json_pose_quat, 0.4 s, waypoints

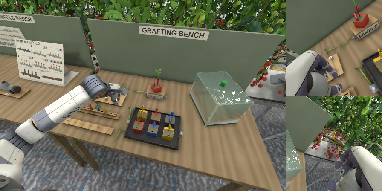R 549 -375 344, 35 -19 -92, 81 -43 40, 16, tips 17 25 107, 17 69 108, 6 43 74, -10 40 66, -22 39 60. L 548 272 158, 5 -2 -100, -100 -7 -4, 5, tips 15 -32 124, 15 -61 126, 6 -44 74, -10 -40 66, -21 -39 60. Base. Head 15 45. Camera 129 21 665, 68 18 -71, 26 -97 0
{"right": {"position": [0.549, -0.375, 0.344], "rotation": [0.174, 0.841, 0.502, 0.103], "gripper": 0.016, "thumb": [0.017, 0.025, 0.107], "index": [0.017, 0.069, 0.108], "middle": [0.006, 0.043, 0.074], "ring": [-0.010, 0.040, 0.066], "little": [-0.022, 0.039, 0.060]}, "left": {"position": [0.548, 0.272, 0.158], "rotation": [0.009, -0.733, 0.680, -0.023], "gripper": 0.005, "thumb": [0.015, -0.032, 0.124], "index": [0.015, -0.061, 0.126], "middle": [0.006, -0.044, 0.074], "ring": [-0.010, -0.040, 0.066], "little": [-0.021, -0.039, 0.060]}, "base": [0.000, 0.000, 0.000], "head": [0.258, 0.784]}

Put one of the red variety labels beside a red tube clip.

{"right": {"position": [0.549, -0.376, 0.344], "rotation": [0.175, 0.841, 0.502, 0.103], "index": [0.017, 0.068, 0.108], "little": [-0.021, 0.039, 0.060]}, "left": {"position": [0.548, 0.424, 0.152], "rotation": [0.005, -0.718, 0.696, -0.010]}}
